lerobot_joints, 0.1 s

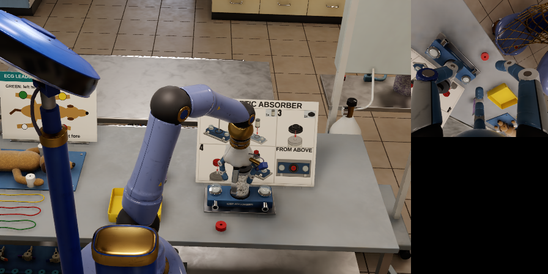R joints 54 12 11 114 -2 54 -151, 340 -269 199, 1 0 -100, -34 94 0, 67, tips 0 -42 146, 36 21 147, -36 21 147. Torso joints 568. Base. Camera -1065 -146 1391, 81 -1 -59, 1 -100 3
{"j1.pos": 54.0, "j2.pos": 12.0, "j3.pos": 11.1, "j4.pos": 114.0, "j5.pos": -2.5, "j6.pos": 54.0, "j7.pos": -151.5, "grip.pos": 47, "thumb_x.pos": 0.0, "thumb_y.pos": -41.9, "thumb_z.pos": 146.3, "index_x.pos": 36.0, "index_y.pos": 20.8, "index_z.pos": 146.8, "middle_x.pos": -35.8, "middle_y.pos": 20.5, "middle_z.pos": 146.6, "t1.pos": 567.9, "forward.pos": 0.0, "left.pos": 0.0, "turn_left.pos": 0.0}

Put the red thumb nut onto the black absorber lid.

{"j1.pos": 54.2, "j2.pos": 12.3, "j3.pos": 10.3, "j4.pos": 122.3, "j5.pos": -3.4, "j6.pos": 45.5, "j7.pos": -151.0, "grip.pos": 47, "thumb_x.pos": 0.0, "thumb_y.pos": -41.8, "thumb_z.pos": 146.4, "index_x.pos": 36.5, "index_y.pos": 21.4, "index_z.pos": 147.0, "middle_x.pos": -36.5, "middle_y.pos": 20.5, "middle_z.pos": 147.0, "t1.pos": 567.9, "forward.pos": 0.0, "left.pos": 0.0, "turn_left.pos": 0.0}
